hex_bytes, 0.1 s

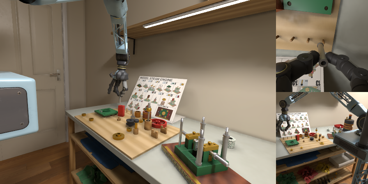R -126 165 987, -4 100 4, -73 -6 68, 8, tips 0 -16 175, 30 95 176, 0 15 177, -30 108 170. Camera 1096, 1 15 99, 100 -5 0

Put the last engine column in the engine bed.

8706F97807F38027F7FFF800800800800800800800800800800800800
